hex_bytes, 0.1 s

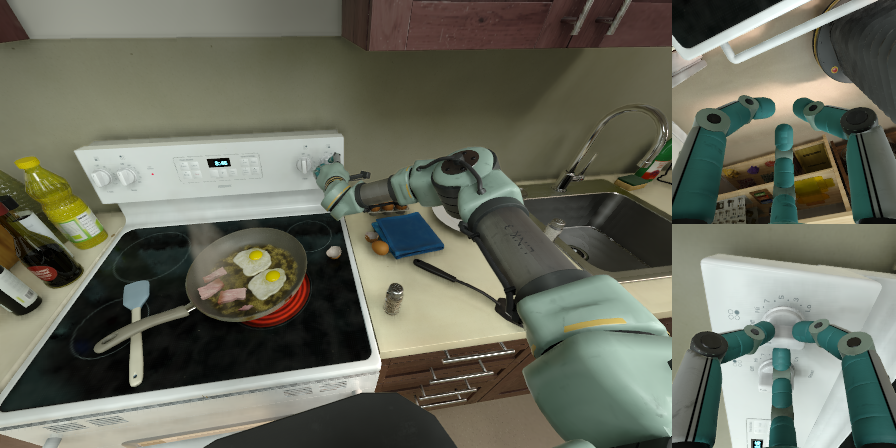R -21 386 733, -14 15 98, -36 91 -19, 18, tips 0 -18 147, 16 8 146, -15 6 149. L -438 361 78, 0 100 0, 96 0 27, 20, tips 0 18 147, 15 -9 147, -15 -9 147. Base. Head -15 40. Camera 647, 0 64 76, 100 0 0

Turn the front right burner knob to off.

800800800800800800B968007F77F180C8048007ED80C7FA800800800800800800DD2800800800800800800800800800800800800800800
